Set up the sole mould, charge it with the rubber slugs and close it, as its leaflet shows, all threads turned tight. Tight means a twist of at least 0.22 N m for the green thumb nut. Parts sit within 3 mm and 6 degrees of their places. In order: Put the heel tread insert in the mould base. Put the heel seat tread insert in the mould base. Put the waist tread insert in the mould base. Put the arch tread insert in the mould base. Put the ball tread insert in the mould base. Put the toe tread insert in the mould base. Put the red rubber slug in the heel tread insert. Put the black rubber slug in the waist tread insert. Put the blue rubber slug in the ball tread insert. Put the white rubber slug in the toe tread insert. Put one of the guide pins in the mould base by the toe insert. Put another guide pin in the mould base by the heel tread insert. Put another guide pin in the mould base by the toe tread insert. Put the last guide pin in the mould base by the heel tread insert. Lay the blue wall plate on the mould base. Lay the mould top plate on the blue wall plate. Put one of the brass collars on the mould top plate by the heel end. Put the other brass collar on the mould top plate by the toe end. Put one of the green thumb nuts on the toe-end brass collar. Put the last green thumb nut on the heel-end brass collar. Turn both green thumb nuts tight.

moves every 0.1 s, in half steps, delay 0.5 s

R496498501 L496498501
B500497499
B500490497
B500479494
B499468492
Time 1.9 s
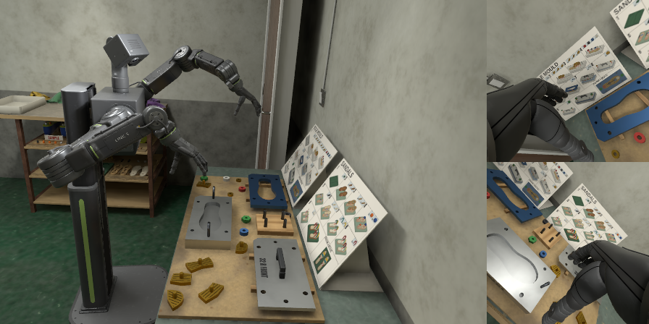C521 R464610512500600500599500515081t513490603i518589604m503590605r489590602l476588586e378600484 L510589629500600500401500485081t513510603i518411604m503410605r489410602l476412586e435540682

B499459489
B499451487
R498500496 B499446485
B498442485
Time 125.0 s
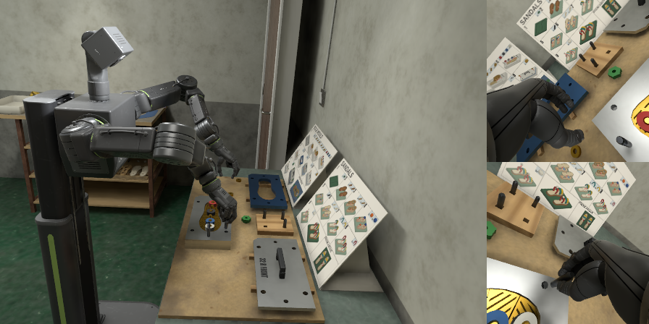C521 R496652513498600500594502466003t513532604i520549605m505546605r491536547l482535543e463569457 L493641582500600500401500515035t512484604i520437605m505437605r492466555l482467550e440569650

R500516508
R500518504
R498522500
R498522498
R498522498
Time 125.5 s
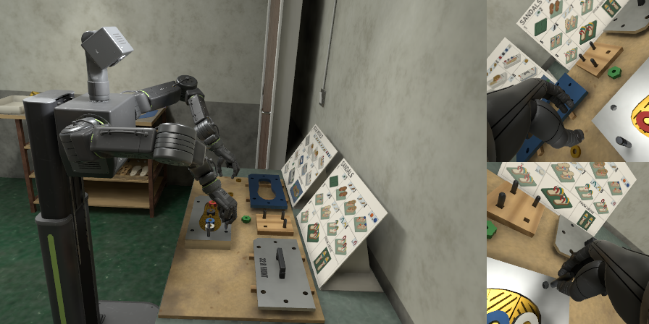C521 R496653513498600500594502466003t513532604i520549605m505546605r491536547l482535543e463570457 L493641582500600500401500515035t512484604i520437605m505437605r492466555l482467550e440569650

R498522500
R498520500t500507498i498494498m500498499
R498514500t500502499i499498499m500499499
Rt500499500i500501500m500501500
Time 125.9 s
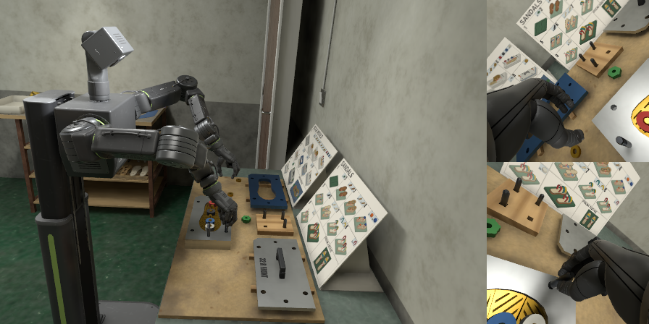C521 R496656514498600500594502466003t513532604i520549605m505546605r491536547l482535543e464572459 L493641582500600500401500515035t512484604i520437605m505437605r492466555l482467550e440569650

Ri501502500m500502500
Rt500499500i500502500m500503500
Rt500498500i500502500m500503500
Rt500496500i500504500m500504500
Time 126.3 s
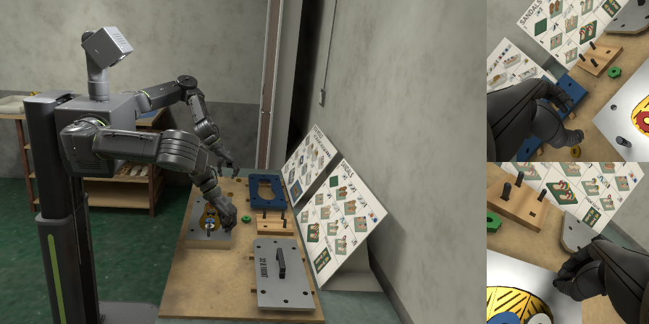C521 R496660514498600500594502466004t513531604i520549605m505546605r491536547l482535543e465575459 L493641582500600500401500515035t512484604i520437605m505437605r492466555l482467550e440569650

hold
Rm500504500r500499502l500500501
Rr500499504l500498504
Rr500499503l500499503
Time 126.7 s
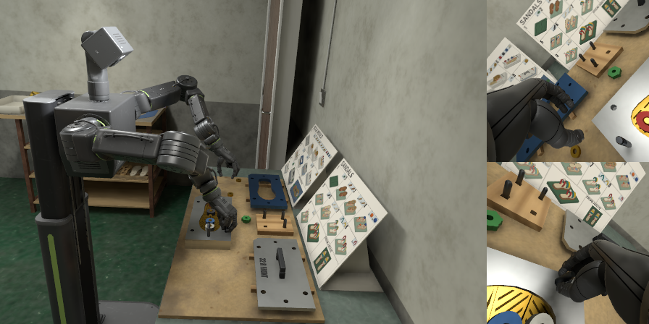C521 R496661514498600500594502466007t512529604i520551605m505548605r491536547l482535543e465576460 L493641582500600500401500515035t512484604i520437605m505437605r492466555l482467550e440569650

Rr500499505l501498504
Rt500499501l501499503
Rr500500504l501499503
Rt500499500i499499500r500500502
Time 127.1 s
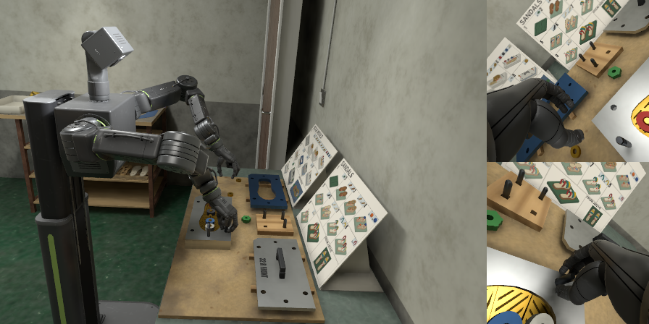C521 R496661514498600500594502466015t512526604i520554605m505552605r491536548l482535543e465576460 L493641582500600500401500515035t512484604i520437605m505437605r492466555l482467550e440569650

Rl500500501
hold
R498486498
R498464498e496474498
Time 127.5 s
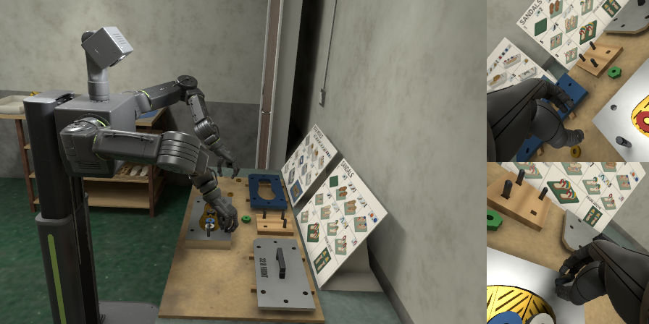C521 R496661514498600500594502466016t512525604i520555605m505554605r491534553l482533548e465576460 L493641582500600500401500515035t512484604i520437605m505437605r492466555l482467550e440569650

R508434500500496500500e490454490 L510498490t500498500i500501500m500501500
R524408503500486500500e482438482 L531494475t501493499i500503499m500503499r500500499l500500499
R558408507500474500500e482444486 L559492453t500496500i500504500m500504500r500500501l500501500
R602432510500464500500e490466496 L588490430t500497500i500502500m500502500r499500500
R638460515500460500500e504492514 L608494414t500501501i500500501r500500501l500500501
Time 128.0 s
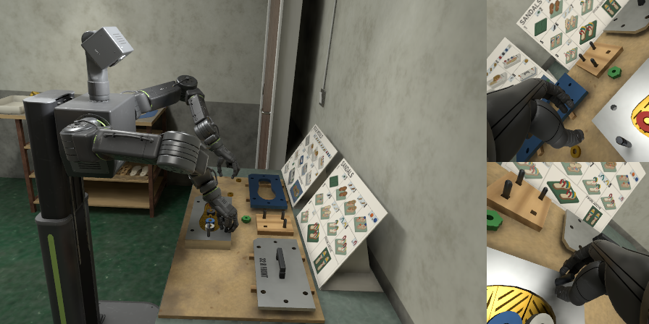C521 R496661514498600500594502466017t512524604i520554605m505554605r491534555l482533550e465575459 L493641582500600500401500515035t512484604i520437605m505437605r492466555l482467550e440569650

R658482517500458500500e517514534 L620504407500500500500t500500501i500501500m500501500
R664494518502458500500e525530549 L620524407t500496499i500502500m500502500r500500499l500500499
R666502520502458498500e531546565 L610552414t500498500r500500499l500500499
R652504517502460496500 L592570426t500496499i500504500m500504500r500500499l501500500
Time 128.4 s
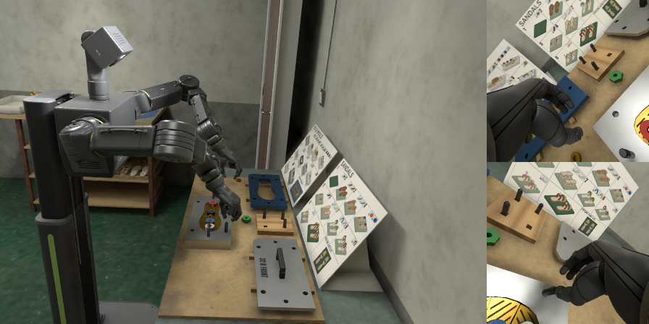C521 R500649515498600499596502472017t512524604i520554605m505554605r491534555l482533550e462567457 L497641579500600500401500515028t513480604i520440605m505439605r492466555l482467549e444568646

R628506515502466496500 L571572442t500498500i500504500m500504500r500500501l500500501
R590506510500476496500 L549556461t500497500i500501500m500501500r500500501l500500501
R550504505500486496500 L524532479t499500500i500501500m500501500
Lt500498500i500502500m500501500
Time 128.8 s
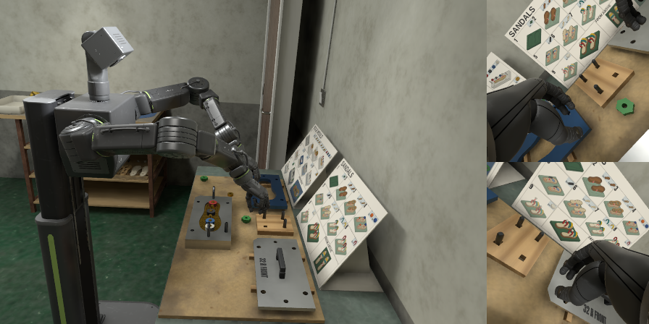C521 R523644518496600499600504495017t512524604i520554605m505554605r491534555l482533550e464567461 L516642565499600500401499515026t513480605i520441605m505441605r492466556l482467550e457568629

Lt500493498i499505499m500504499r500500498l500500498
Lt500499500i500501500m500500501r500500499l500500499
Lt500495499i500502500m500502500
Lt500504501i500498501m500499501r500500501l500500501
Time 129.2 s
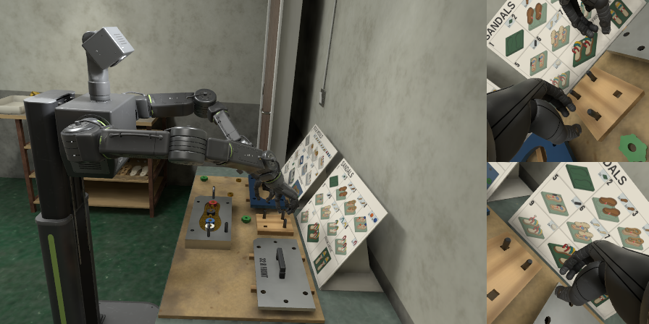C521 R546645520497600499599503515017t512524604i520554605m505554605r491534555l482533550e468576472 L530653554499600500401499515019t513476604i520445605m505445605r492466556l482467550e465578613

Lt500503501
R496498502
hold
R496498502
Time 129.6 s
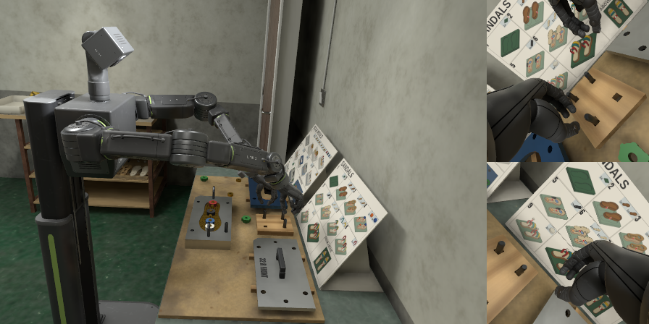C521 R549645521498600499598502518017t512524604i520554605m505554605r491534555l482533550e469578473 L531654553500600500401500515012t513472603i520448605m505447605r492466555l482467549e465579612

hold
hold
L496512488
L494524478
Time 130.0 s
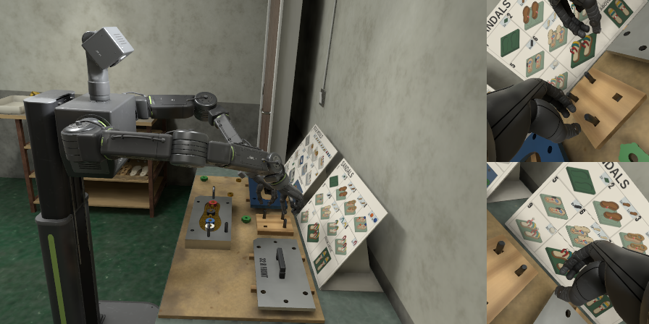C521 R549645521498600499598502517017t512524604i520554605m505554605r491534555l482533550e469578473 L531655553500600500401500515017t513475605i520446606m505446605r492466556l482467550e465579612

L495538476
L494544482e507530472
L496546490e505530476
L496544496t500497500i500504500m500503500e502528482
L498528500t500495500i500506500m500506500
L496516500t500495500i500506500
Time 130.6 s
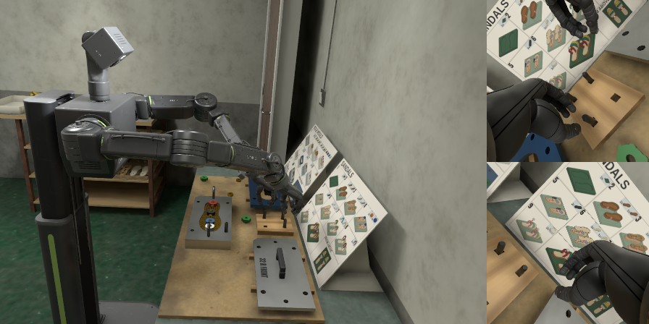C521 R549645521498600499598502517017t512524604i520554605m505554605r491534555l482533550e469578474 L531656551500600500401500515017t513475605i520446606m505446606r492466556l482467550e465580610

Lt500495500i500506500m500506500
Lt500495500i500506500m500506500
Lt500499499i500504499m500501499
Lt501493498i499504498m500504498r500500499l501500499
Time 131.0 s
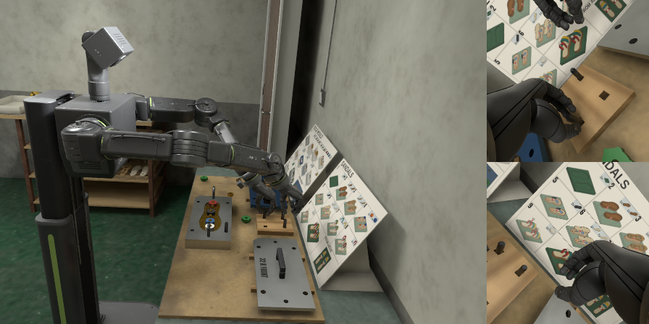C521 R549645521498600499598502517017t512524604i520554605m505554605r491534555l482533550e469577474 L530664549500600500401500515016t513475605i520446606m505446606r492466556l482467550e466585607

Lt501487495i499506497m500506496r500500497l501500498
R496498504 L498494502t501486495
R496494518 L498476502t501490496i499505498l501500498
R495494534 L492454504r500500498l501500498
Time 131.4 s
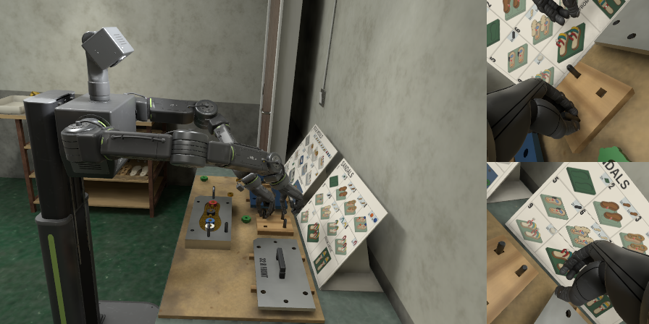C521 R549645521498600499598502517017t512524604i520554605m505554605r491534555l482533550e469578474 L530666549500600500401500515006t513471605i520452606m505452606r492466556l482467550e466586606

R495512546 L468436517t501491497r500500498
R495538548 L437428535r500500498l500500498e483440564
R495554542 L405436554
R495554530 L382452567t501488496i498506498r500500498l500500498
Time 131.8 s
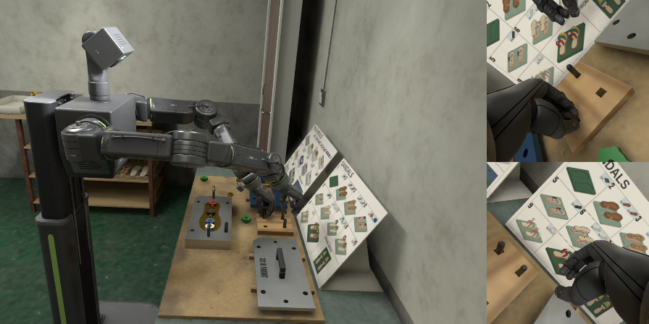C521 R549645521498600499598502517017t512524604i520554605m505554605r491534555l482533550e469578474 L530666549500600500401500515004t513469604i521454606m506452606r492466553l482467548e466586606

R496538516 L370474573t502486495i498507497m499507496r500500498
R496520506 L370492573r500500498l500499498e448486601
L387502562r500499498e454494579
L409508548e463500559
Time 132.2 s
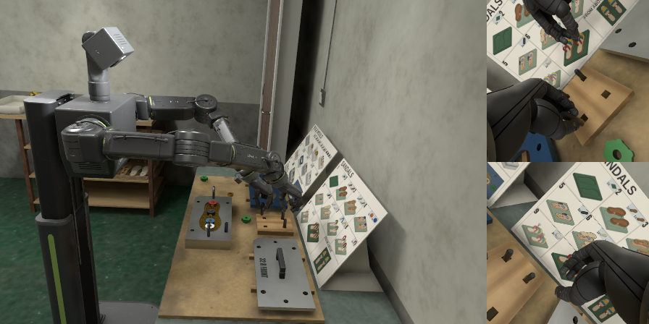C521 R549647527498600499598502517017t512524604i520554605m505554605r491534555l482533550e470580479 L527657551500600500401500515004t513470604i520454605m506452605r492467551l483467546e465580612

L441506529m500507497l500499499
hold
Lt501488496i499506498m500506497r499499499
Lt501491497i499505498m499505498
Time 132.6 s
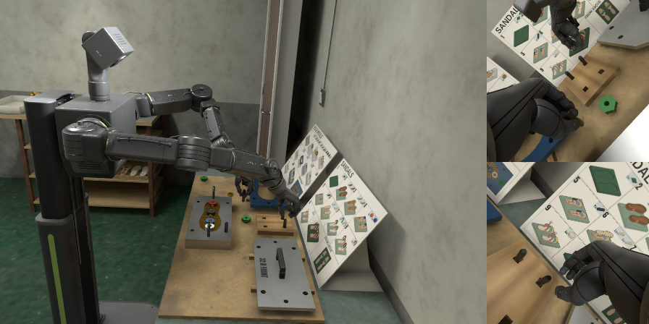C521 R549654531498600499598502517017t512524604i520554605m505554605r491534555l482533550e470585483 L507651563501600500401501515004t513469604i520454605m505452605r492467549l482467544e458574629

Ll500499500
R496498500 L496498500r500499500
hold
hold
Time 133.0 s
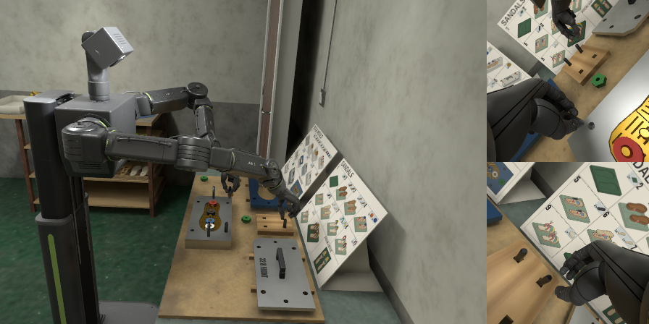C521 R549655531498600499598502517017t512524604i520554605m505554605r491534555l482533550e470585483 L496652569500600500401500515004t513469604i520454605m505452605r492466548l482466543e452574637

R496498498
hold
hold
hold
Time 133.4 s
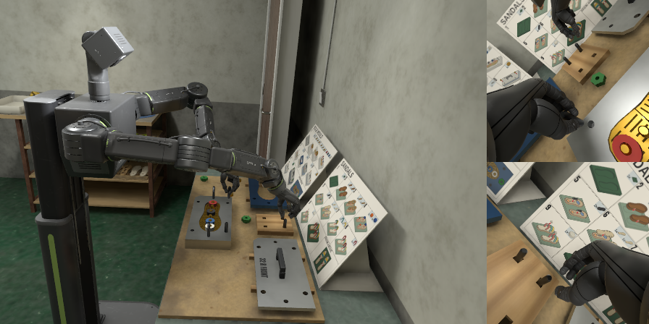C521 R549655531498600499598502517017t512524604i520554605m505554605r491534555l482533550e470585483 L496653569500600500401500515004t513469604i520454605m504452605r491465547l482465543e452574638

L496502492
L494508488
L494512486
R496500500 L494516490
R494510510 L496518494
R492524520 L496520496
R492536522 L498520498
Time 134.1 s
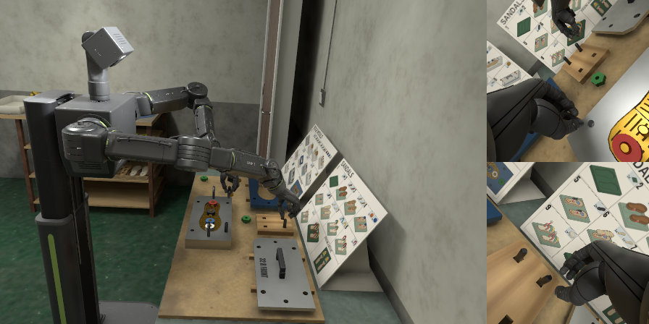C521 R549655531498600499598502517017t512524604i520554605m505554605r491534555l482533550e470585483 L495653569500600500401500515004t513469604i520454605m504452605r492464547l482465543e452574638

R494542516 L498522500
R496544508 L498522500
R496542502 L498520498
R496528498 L496514498
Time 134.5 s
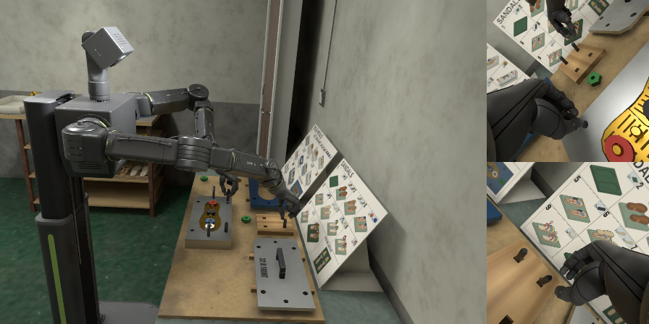C521 R549655531498600499598502517017t512524604i520554605m505554605r491534555l482533550e470585483 L495655567500600500401500515004t513469604i520454605m504452605r492464547l482465543e454576636

R496514500
hold
R496500500t501502500i500497500m500498501 Lt500493498i499503499m500504498
Rt501505500i500495500m500496501 Lt500498499i500501499m500501499
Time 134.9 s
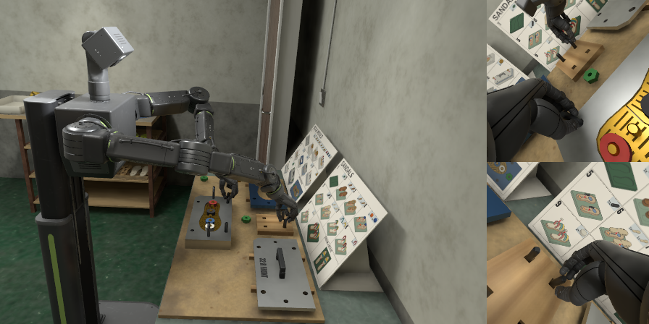C521 R548662534498600499598502517017t512524604i520554605m505554605r491534555l482533550e470590487 L495659567500600500401500515004t513469604i520454605m504452605r492464547l482465543e454579635

Ri500494500m500496500 Lt500501500i500499500m500499500
Rt500504500i500494500m500494500 Lt500501500i500499500m500499500
Rt500504500i500494500m500494500 Lt500502500i500498500m500498500
Rt500504500i500499499m500500499 Lt500502500i500497500m500497500
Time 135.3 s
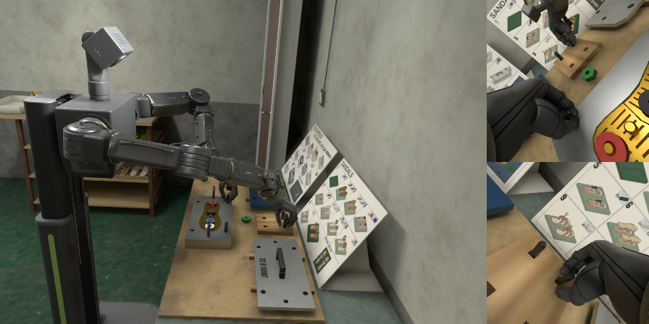C521 R548665535498600499598502517017t512524604i520554605m505554605r491534555l482533550e469593489 L495661567500600500401500515004t513469604i520454605m504452605r492464547l482465543e454580635

Rt500503499i500497498m500498498 Lt500504500i500496500m500495500
Rt501508497i499495498m500495497r500500499l500500499 Li500495500r500500501l500500501
Rt501512495i498492497m500492497r500500497l501500498 Lt500502500l500502502
Rt501509497i499494499m500494498 Lm501499500r500501505l501503503
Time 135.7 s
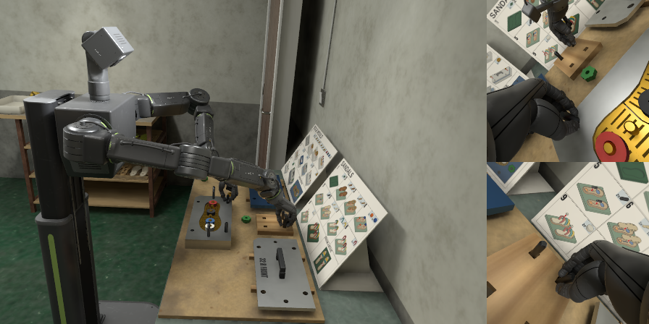C521 R548666535498600499598502517008t513529604i520549606m505550606r491534555l482533550e469593489 L495661567500600500401500515006t513471604i521453605m504451605r492464547l482465543e454580635

Ri499495498l501501498 Lr500501504l500501503
Rr500500498l501500498 Lt500501500i499499500l500500502
Rm499494497r500500498 Lr500500502l500500501
Rr500500498l500500498 Ll500500501
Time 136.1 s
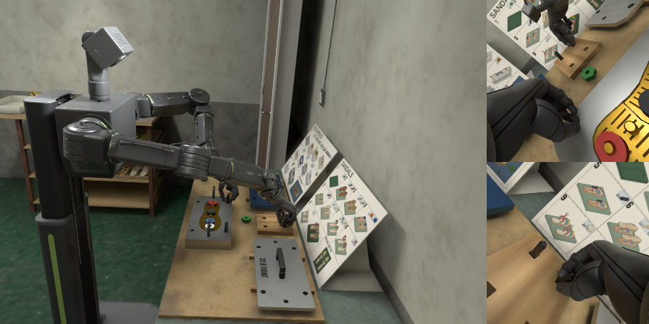C521 R548666535498600499598502517006t513530604i520547605m505549605r491534555l482533550e469593489 L495661567500600500401500515014t513474604i521449605m504447605r492464547l482464543e454580635

Lr500500502l500500501
Rt501509497r500500498l500500498 Ll500500501
Lr500500502l501500501
Ll501500501
